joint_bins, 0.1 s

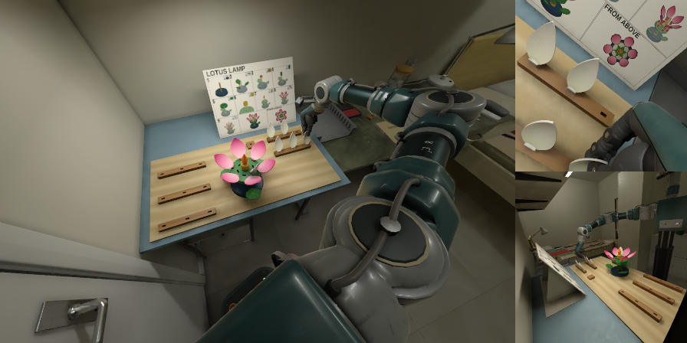R joints 76 84 -94 74 89 -56 11, 441 -584 81, -34 10 -94, 88 -32 -35, 0, tips 15 39 124, 24 49 125, 6 51 125, -10 41 58, -21 40 52. Torso joints 733. Base. Head -37 55. Camera 110 -51 623, 45 -34 -82, -61 -79 0

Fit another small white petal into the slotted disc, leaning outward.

130 130 130 130 127 124 128 0 128 128 128 128 128 128 128 128 128 128 128 128 128 128 128 128 128 128 128 128 128
